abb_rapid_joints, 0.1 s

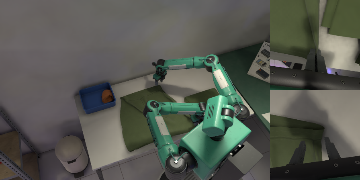R joints 95 29 -118 69 -76 67 32, 722 -246 82, 0 0 -100, 6 -100 0, 46. L joints 82 -21 -110 96 -100 74 -79, 281 -229 33, 0 0 -100, -33 -95 0, 3. Torso joints 647. Base. Camera -135 666 1650, 47 -36 -80, -62 -78 -1
T_ROB_R: MoveAbsJ [95.0,29.4,-118.3,69.2,-76.2,67.5,32.4], vmax, fine, tool0;
T_ROB_R: g_MoveTo 46.0;
T_ROB_L: MoveAbsJ [82.2,-20.8,-110.3,96.0,-99.8,73.8,-79.4], vmax, fine, tool0;
T_ROB_L: g_MoveTo 2.6;
Set_torso [647.4];
Set_base [0.0,0.0,0.0];

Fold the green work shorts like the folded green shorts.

T_ROB_R: MoveAbsJ [95.6,29.6,-119.2,70.2,-75.8,66.9,42.4], vmax, fine, tool0;
T_ROB_L: MoveAbsJ [82.2,-20.8,-110.2,96.0,-99.8,73.9,-79.5], vmax, fine, tool0;
T_ROB_L: g_MoveTo 0.0;
Set_base [0.0,-0.2,0.0];
